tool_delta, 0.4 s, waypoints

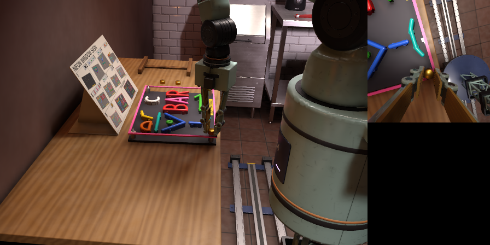R 114 624 1108, 0 100 0, 89 0 -46, 26. Base. Camera 694, 1 48 88, 100 -2 0

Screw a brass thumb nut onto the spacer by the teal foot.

R501499500500500578488 B500500500
